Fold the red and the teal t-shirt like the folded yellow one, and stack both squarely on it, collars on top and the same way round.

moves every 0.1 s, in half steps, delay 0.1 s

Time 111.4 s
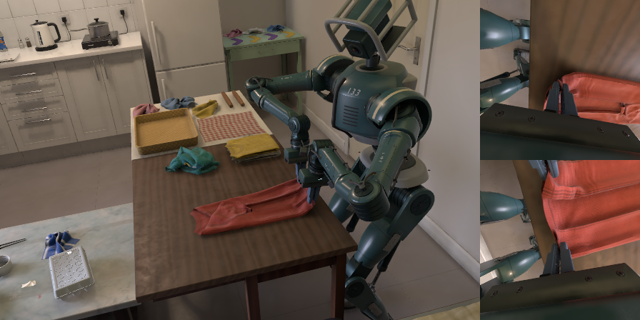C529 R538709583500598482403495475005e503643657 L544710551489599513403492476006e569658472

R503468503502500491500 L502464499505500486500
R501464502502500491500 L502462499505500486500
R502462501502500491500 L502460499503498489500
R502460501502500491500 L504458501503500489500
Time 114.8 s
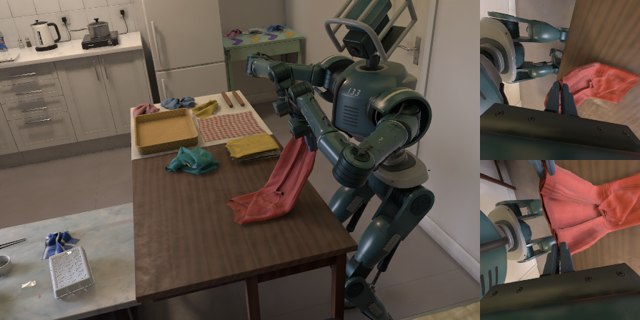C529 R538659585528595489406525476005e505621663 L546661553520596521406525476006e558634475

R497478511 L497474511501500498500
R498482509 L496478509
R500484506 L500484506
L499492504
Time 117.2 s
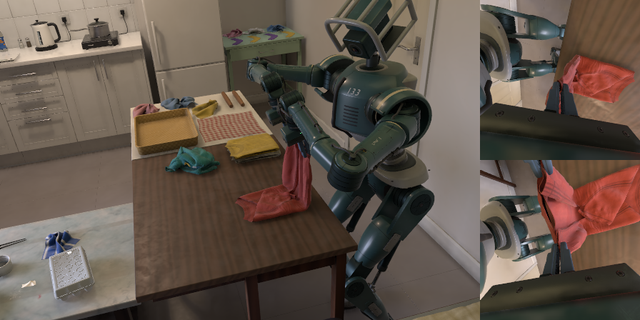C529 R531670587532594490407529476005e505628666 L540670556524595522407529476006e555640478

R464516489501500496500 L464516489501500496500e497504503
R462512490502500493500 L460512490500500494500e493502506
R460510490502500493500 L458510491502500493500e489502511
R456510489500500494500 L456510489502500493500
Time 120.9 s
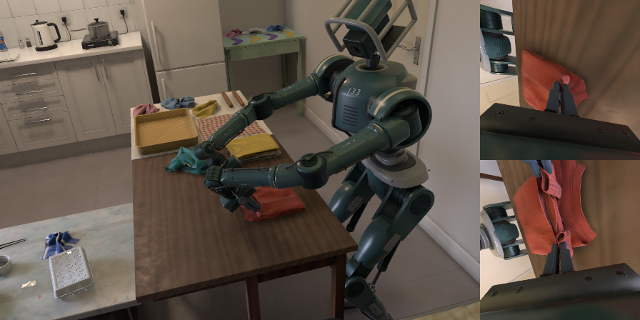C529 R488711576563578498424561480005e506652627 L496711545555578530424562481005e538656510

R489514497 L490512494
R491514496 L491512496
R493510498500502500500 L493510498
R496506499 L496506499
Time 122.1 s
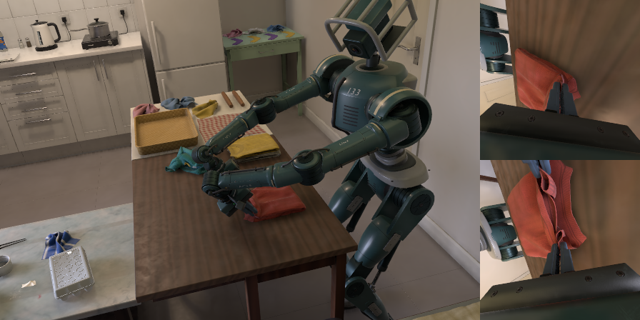C529 R485714575563578498423561481005e508653622 L494714544555578530424562480005e536656514

L500500500500500500504
R500500500500500500506
R500498500 L499498498
R498496501500500500505 L499498498500500500510
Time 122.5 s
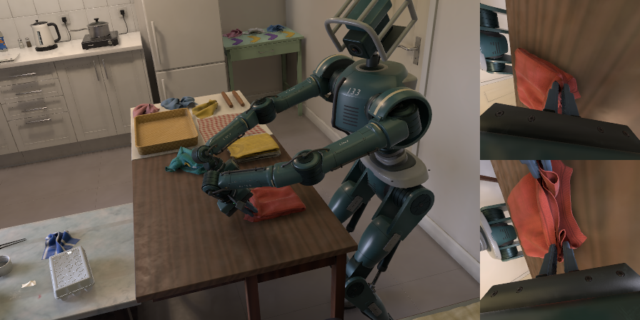C529 R485714575563578498423561481013e508653622 L494714544555578530424562481008e536656514

L500498500
R498496499 L500498500501500502505
R493496498499500502500 L493496498499500504500
R486494495500498506500 L486494495498500507500
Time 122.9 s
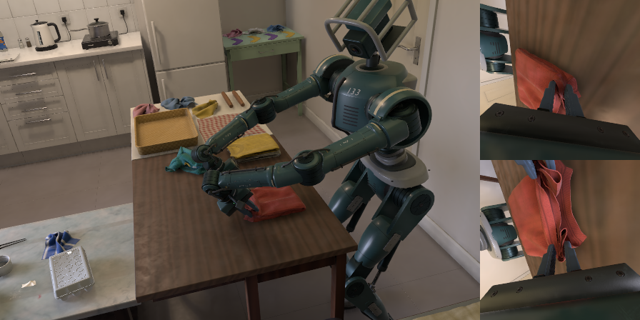C529 R485713575563578497423561481018e508653621 L494713543554579530423561480019e537656513

R478492496498498509500 L480490495498500509500
R476490496498500509503 L477488492496500509500
R477488498497500511500 L479486491495500512500
R482484501496496516504 L483484492495498514506
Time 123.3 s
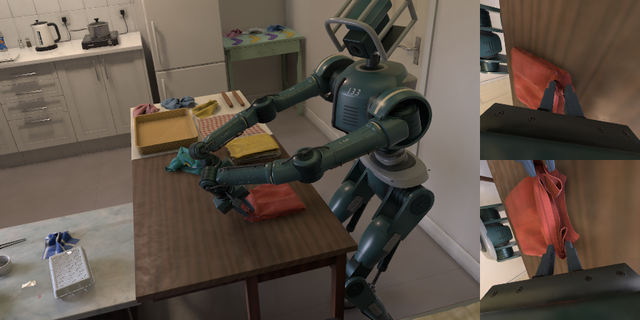C529 R479711574556583497419554479025e508650619 L489711542547584528418553479019e536653513

R485476504493494521500 L487478489495494518500e511484449
R488470508490494524504 L491470488491492521507e518478437
R492466510488494524500 L494466487491492521500
R495464512490492524504 L496464486491492521505
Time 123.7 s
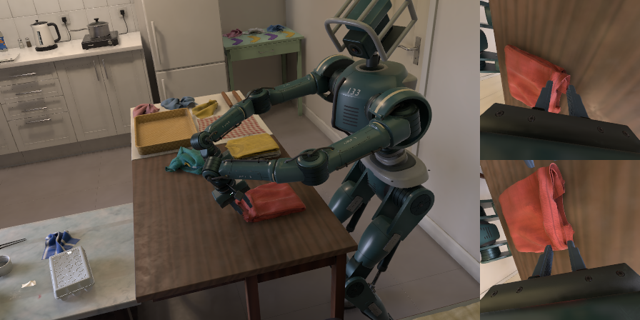C529 R477705576543590493412540472029e503645635 L487705540534590525413541472029e539650502

R499466513489488522500 L499466488491488519500
R504468515489482520505 L503468487492482515504
R508470523491478519500 L511470487492478510500
R514472527490476517504 L521472484494476508504
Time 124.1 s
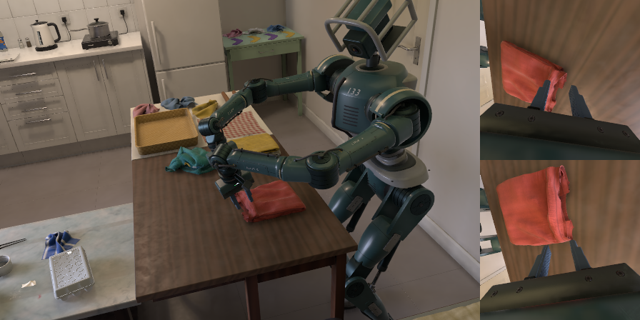C529 R478698579529595491412523459038e502640647 L488698537521595522413528459038e544646492

R517474531492476515500 L529474484494476508500
R520476534491476513503 L533476485493476506504
R522478535491478513500e507478556 L536478486495478505500
R523480537493480512503e510480558 L536480486495480505500
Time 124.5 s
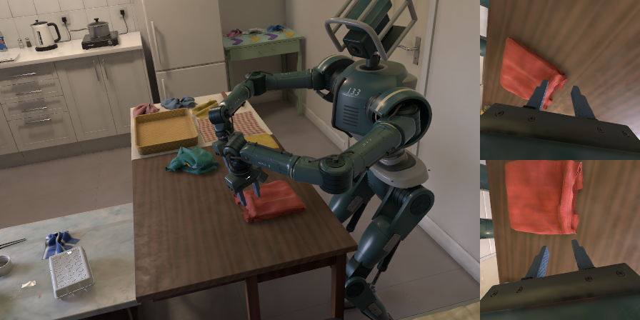C529 R482693586520597489418510443045e503636660 L495693533512597520420521443046e552645482

R522482535495482512500 L537482484495482505500e534486464
R522484533494484510500 L536484486495484504505e531480469
R521484530494486508500 L532484489497486503500e528484474
R518490526495488505500 L528490490497490503500
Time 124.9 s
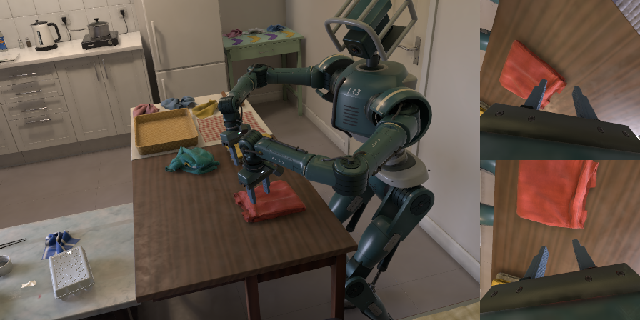C529 R487689593514598486426501433048e506633671 L502690531506598518427516433051e559642475

R510494514 L515492494499494502500
R504498505501498502503
R500500500 L500500500
hold
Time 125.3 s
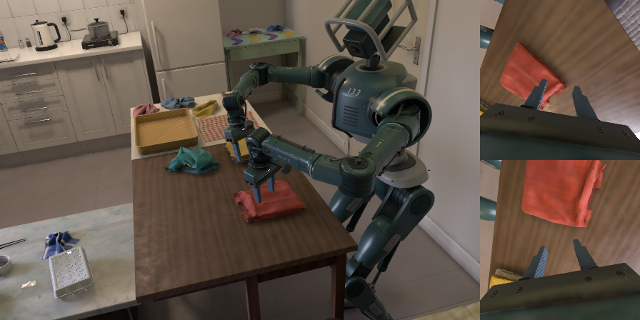C529 R488689595512598486428499431051e507633673 L504689530504598517429515431051e561641473

hold
hold
R503498510500496500500 L502504514498504501505
R506496521501494502500 L504506528496510501513
R509494533501494504500 L505508540497514503500
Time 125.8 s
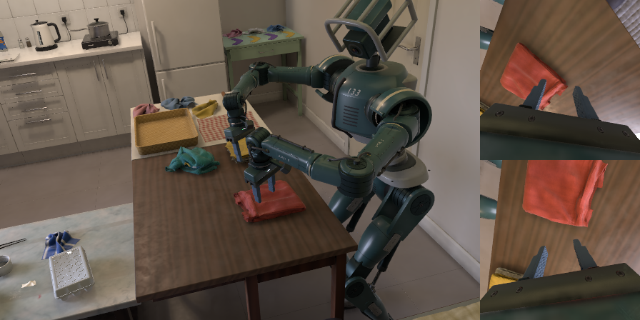C529 R488688597512598487429499429051e508633675 L505689533504599516427514433062e559642475

R510492537502494506500 L506510544495516505511
R513490540502492506500 L507516548495518505500
R517490545502490506500 L506518552495520504512
R518492551504490507500 L507520556493520504500
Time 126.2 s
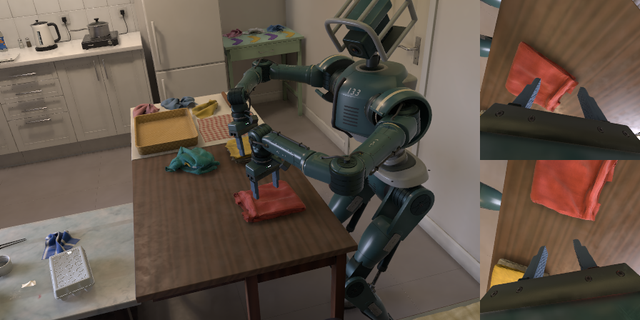C529 R491686606509599488433497426051e511632683 L506692543503599512418509443082e554643479

R519490553504490507500 L507520556493522506515
R519490555502488508500 L507524554493524506500
R522488556502488508500 L507526550493524506510
R525488560506488507500 L507528550493522504500
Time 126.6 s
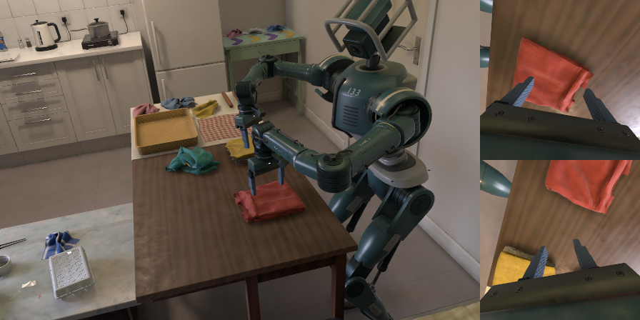C529 R496684618503599491440494420051e518631693 L508697554500600506409503458103e547645487

R525488560507490504500 L505528548492518502504
R524490558509490502500 L504530545494514502500
R524490558509490502500 L502532539496512499503
R524492551509492502500 L501534527496510499500e485510529
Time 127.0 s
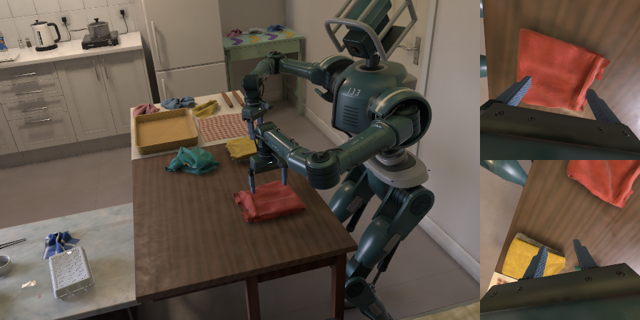C529 R501682630501600496447498415051e526631702 L508704564500600502405501468110e542648495

R523496546507494502500 L500536516496508499500e489508522
R521498538504496501500 L500536506
R517500531 L501538502
R515500525 L500538500
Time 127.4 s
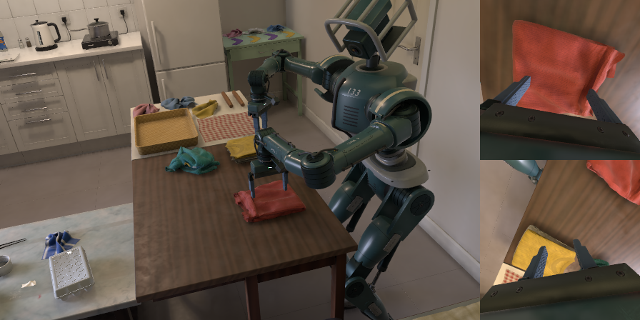C529 R505681639500600500449500414051e534631708 L509712566500600500404500472110e541651498

R512500520 L500534500
R507500511 L500518500
R503500503 L500506500
hold
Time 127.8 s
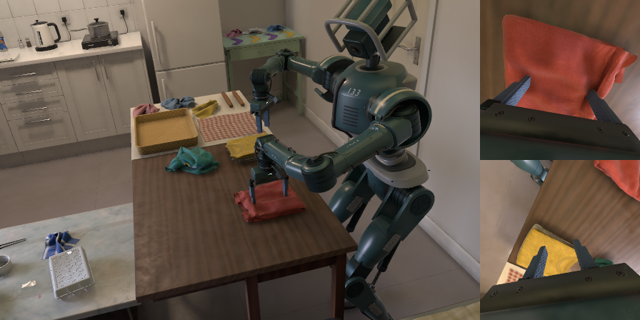C529 R507681641500600500449500414051e536632710 L509716566500600500404500472110e542653499

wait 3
L500502500
L500504500
L500504500
L500504500
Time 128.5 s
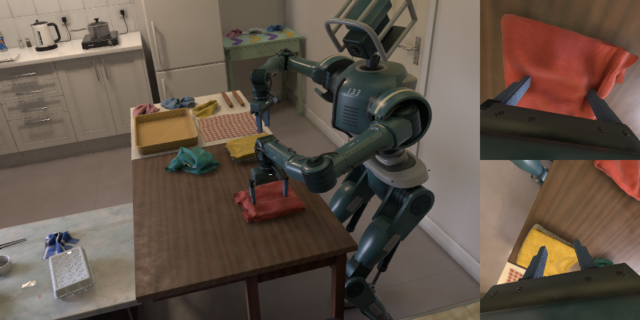C529 R507681641500600500449500414051e536632710 L509717566500600500404500472110e542653499

L500504500
L500504500
L500504500
L500504500
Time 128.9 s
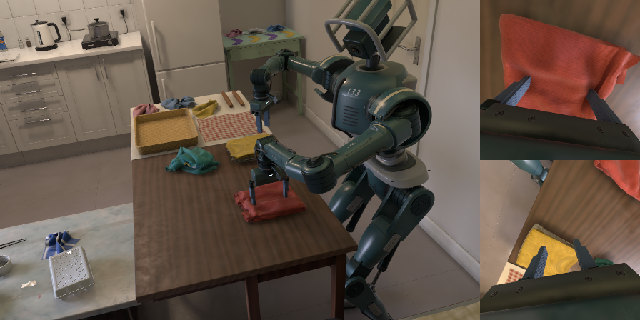C529 R507681641500600500449500414051e536632710 L509718566500600500404500472110e542654499

L500504500
hold
L500502500
hold
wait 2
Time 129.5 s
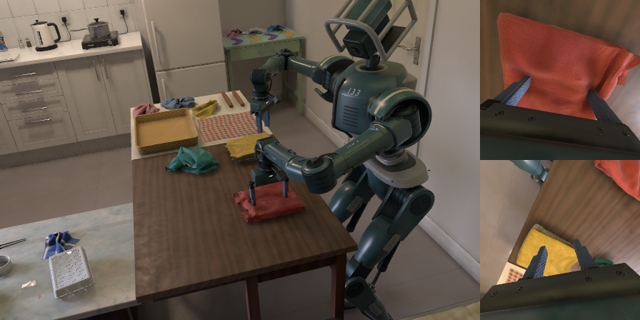C529 R507681641500600500449500414051e536632710 L509718566501600500404501472110e542654499

L500500500500498500500
L500502500500488500500
L500504500500478500500
L500502500500474500500
L500502500500474500500
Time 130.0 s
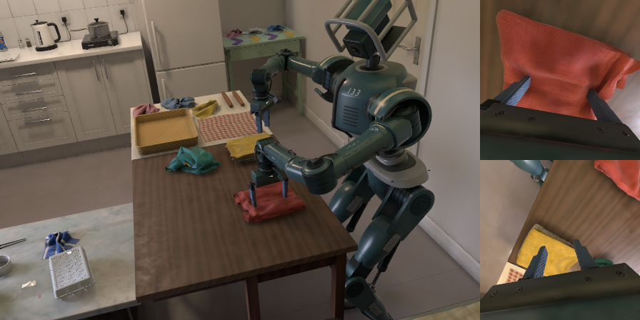C529 R507681641500600500449500414051e536632710 L509718566501600500409501460110e542655499

L500502500501472502500
L500502500501472502500
L500504500500472500500
L500504500500474500500
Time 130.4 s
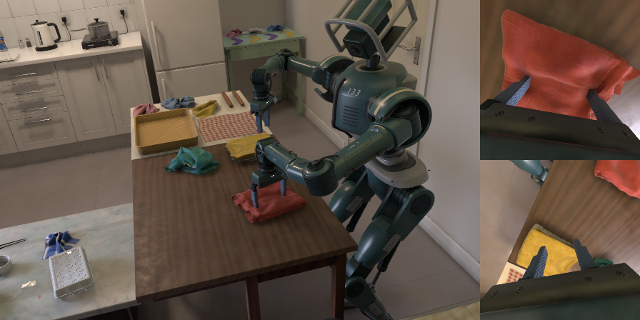C529 R507681641500600500449500414051e536632710 L509719566501600500419501442110e543656499

L500502500500474500500
L499502498500472500500
L498502499498472501500
L498502501498474501500
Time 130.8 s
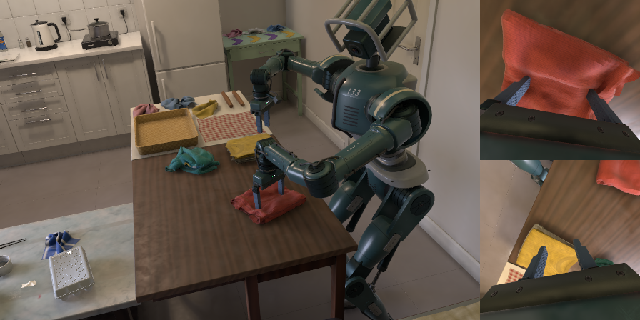C529 R507681641500600500449500414051e536632710 L509719566501600500432501427110e543657499

L500504500500474500500
L500504500501476502500
L500502500501484502500
hold
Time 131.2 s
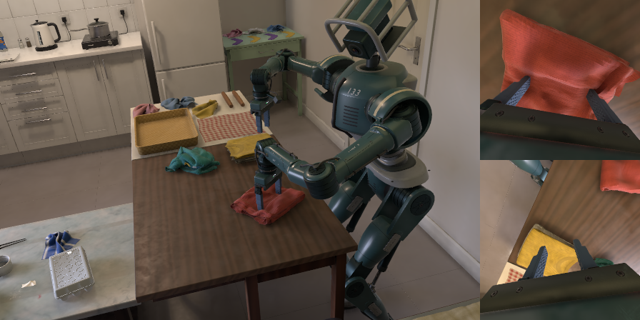C529 R507681641500600500449500414051e536632710 L509719566500600501444501417110e543659499

L500502500498500501500
hold
hold
L500504500500496500500
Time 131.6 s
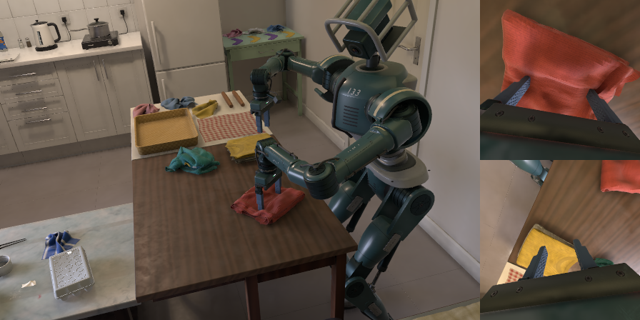C529 R507681641500600500449500414051e536632710 L509719566500600500445501417110e543659499

L500504500500484500500
L502502499500476500500
L502502499498472501500
L502504501498472501500
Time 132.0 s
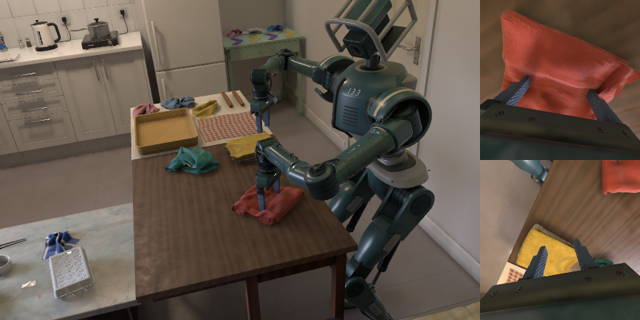C529 R507681641500600500449500414051e536632710 L509719566501600501460501408110e544660499

L502504501498472501500
L504502501500472500500
L504502501500472500500
L502504499498472501500
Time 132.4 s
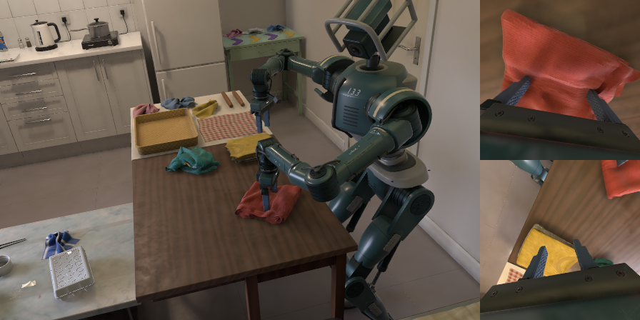C529 R507681641500600500449500414051e536632710 L510719566501600501477501403110e544661499

L502504499498474501500
L502504501498474501500
L504504501498472501500
L504502501500472500500
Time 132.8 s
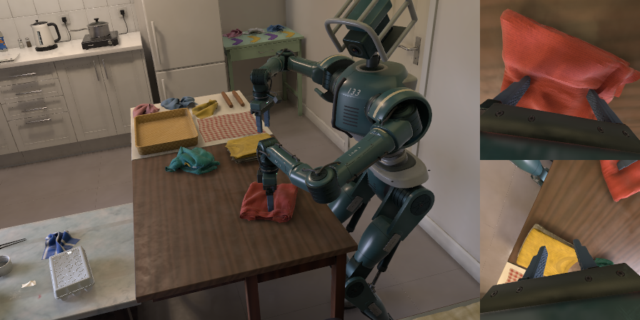C529 R507681641500600500449500414051e536632710 L510719566500600501497501400110e545663499

L502502499500472500500
L502504499498472501500
L502504499498472501500
L504504499498472501500
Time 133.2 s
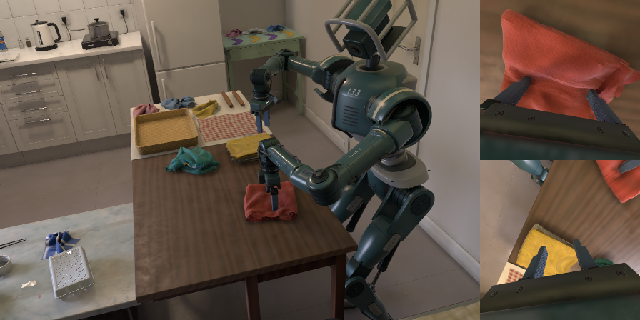C529 R507681641500600500449500414051e536632710 L511719567500600501517501402110e546664499

L504504499500472500500
L504504499499472498500
L502504499498472499500
L502504501498472501500
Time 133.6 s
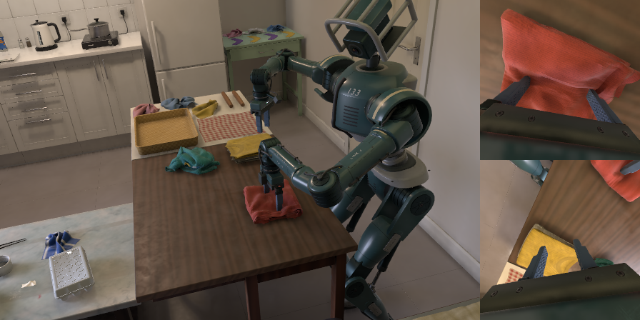C529 R507681641500600500449500414051e536632710 L512719567500600501537501407110e546666500

L504504499498472501500
L504504499498472499500
L504502499499472498500
L502504499500478500500
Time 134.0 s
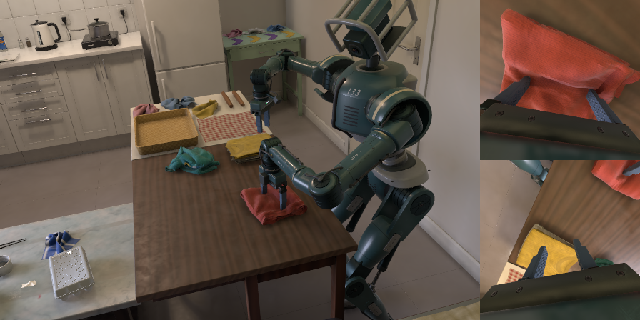C529 R507681641500600500449500414051e536632710 L512719567500600501555501417110e547668500

hold
L499502498498496499500
hold
hold
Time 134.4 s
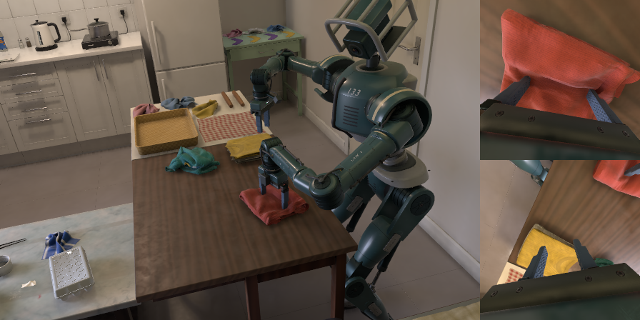C529 R507681641500600500449500414051e536632710 L512719567500600501559501420110e547668500

hold
hold
L500504500
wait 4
L500494500500502500500
L499488498500506500497
L499482498498508499500
L502476499498506499496
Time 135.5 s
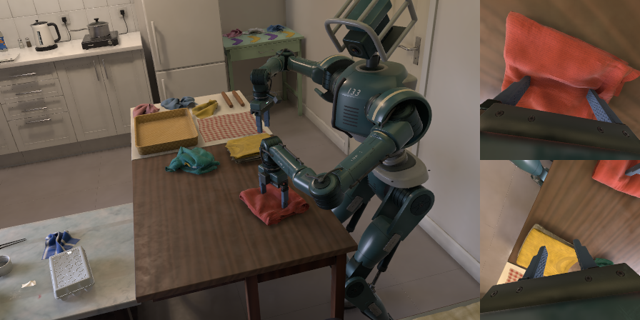C529 R507681641500600500449500414051e536632710 L512717567500600501557501418107e547667500

L501474502500506500500
L500474500500508500500
L500476500500510500500
L500478500500510500500
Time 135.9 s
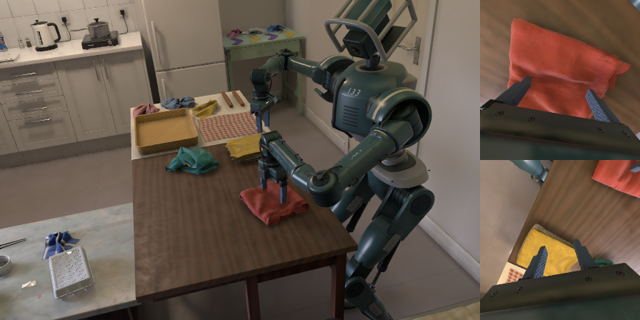C529 R507681641500600500449500414051e536632710 L512712567500600500553500415106e546665500

L500484500498512499500
L500490500498516499500
L500496500500524500500
L500498500500528500497
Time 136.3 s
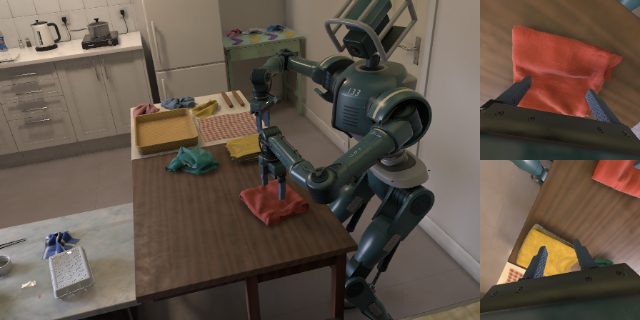C529 R507681641500600500449500414051e536632710 L512709567500600499544499410106e545663500

L500500500500532500500
L500500500500534500500
L499498498500534500500
L499498498500534500500
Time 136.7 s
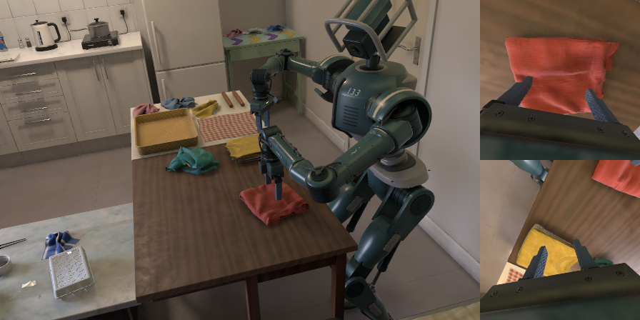C529 R507681641500600500449500414051e536632710 L512709567500600499521499402103e544662499

L499498498500536500500
L500498500500536500500
L500498500500536500500
L499500498500538500500
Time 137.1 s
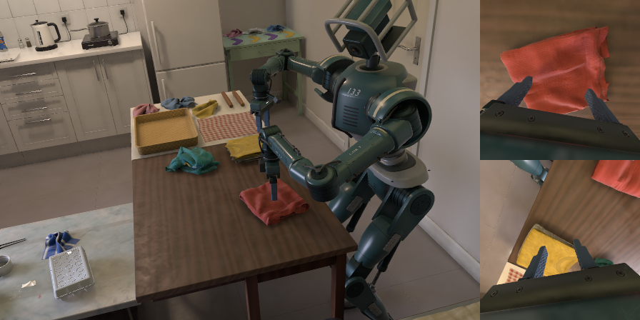C529 R507681641500600500449500414051e536632710 L512708567500600500495500400103e544660499

L499500498500538500500e498488494
L499498498500536500500
L499498498500536500500
L499500498500538500500
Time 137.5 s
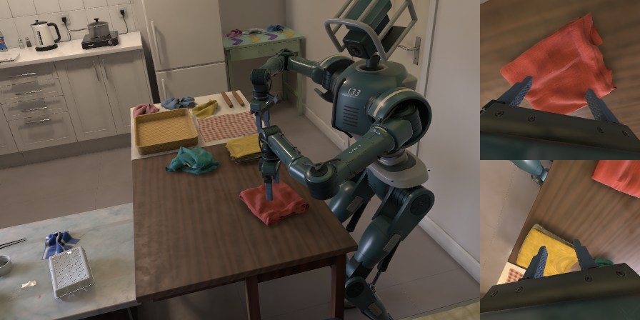C529 R507681641500600500449500414051e536632710 L512708566500600500467500405103e544658498

L499500498500538500500
L500500500498536501497
L500498500498536501500
L500498500500534500500
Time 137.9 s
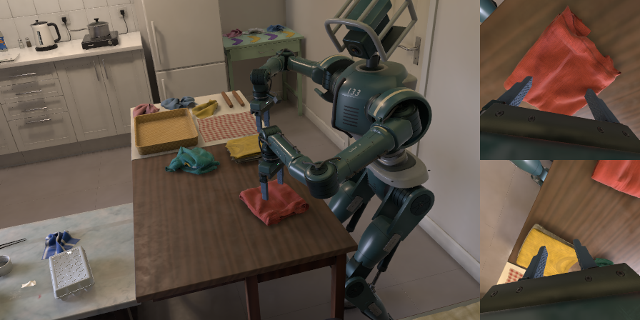C529 R507681641500600500449500414051e536632710 L512708566500600499443499418100e543657498

L499500498500534500500
L499502498500534500500
L499500498500532500500
L499500498500528500500
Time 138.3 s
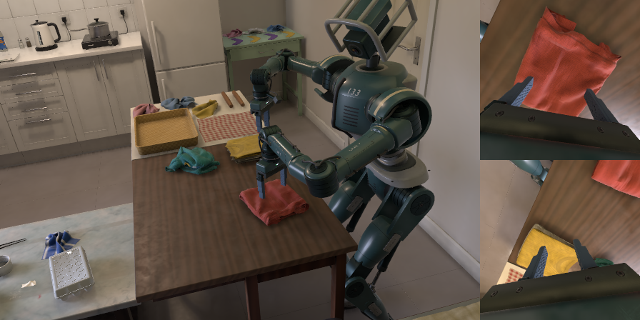C529 R507681641500600500449500414051e536632710 L512708566500600500424499435100e543656497

L500504500500522500500
L500508500500514500500
L500514500500508500500
L500518500500506500500
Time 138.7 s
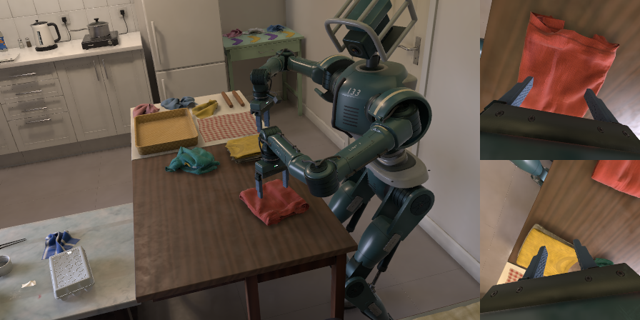C529 R507681641500600500449500414051e536632710 L512709565500600500415499447100e543656497

L500522500500506500500
L500522500500508500500
L501522498500506500500
L499520498500506500500
